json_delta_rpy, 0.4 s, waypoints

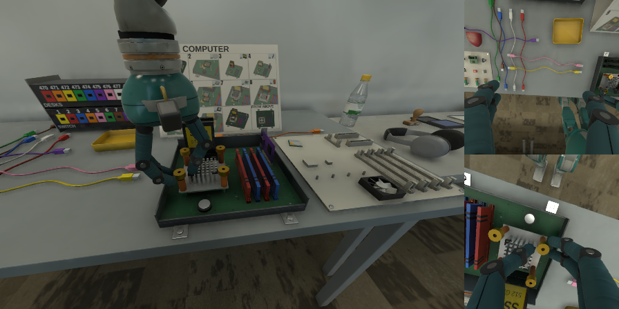R 410 45 72, 1 0 -100, -34 94 -1, 22, tips 0 -20 146, 12 19 147, -12 19 147. L 511 372 313, 0 1 -100, 0 -100 -1, 126, tips 0 75 145, 12 -74 147, -12 -74 147. Base. Head -8 33. Camera 196 -13 235, 83 -12 -54, -14 -99 0

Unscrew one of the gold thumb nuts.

{"right": {"position": {"x": -1.9, "y": 0.3, "z": 0.8}, "rotation": {"roll": 0.4, "pitch": 0.0, "yaw": -50.0}, "thumb": {"thumb_x": 0.0, "thumb_y": -0.1, "thumb_z": 0.0}, "index": {"index_x": 0.0, "index_y": 0.2, "index_z": 0.0}, "middle": {"middle_x": 0.0, "middle_y": -0.4, "middle_z": -0.1}}, "left": {"position": {"x": -0.1, "y": -0.1, "z": 0.4}}, "base": {"forward": 0.0, "left": -0.2, "turn_left": 0.0}}
